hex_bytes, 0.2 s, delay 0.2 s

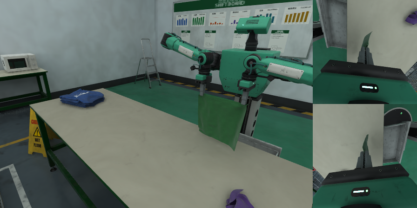R 282 346 1041, 1 100 -1, 69 0 73, 3. L 459 337 872, 0 100 1, -69 0 -72, 2. Base. Camera 1459, 0 37 93, 100 0 0

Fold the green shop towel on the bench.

8058007F4800800800FCF7FC8017FE7FE7F580CFCB800800800
